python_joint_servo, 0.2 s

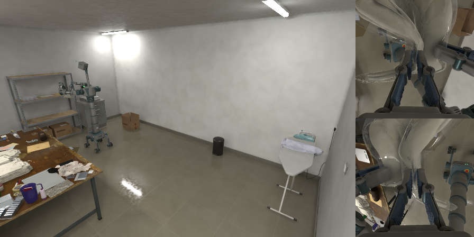R joints 102 -7 -83 47 -72 81 55, 560 167 1338, 1 42 -91, 0 -91 -42, 7. L joints 88 41 -59 75 -79 103 -142, 561 234 1345, 1 -42 -91, -1 -91 42, 7. Torso joints 568. Base. Camera -3964 2092 2205, 56 -76 -34, -80 -59 0
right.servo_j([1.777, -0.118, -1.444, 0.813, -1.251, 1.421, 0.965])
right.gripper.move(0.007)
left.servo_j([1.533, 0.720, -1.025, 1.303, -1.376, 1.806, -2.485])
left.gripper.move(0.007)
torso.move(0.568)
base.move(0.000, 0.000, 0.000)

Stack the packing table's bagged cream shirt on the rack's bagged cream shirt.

right.servo_j([1.776, -0.126, -1.443, 0.799, -1.250, 1.420, 0.958])
right.gripper.move(0.005)
left.servo_j([1.531, 0.721, -1.024, 1.296, -1.373, 1.805, -2.491])
left.gripper.move(0.005)
base.move(0.056, 0.003, 0.006)
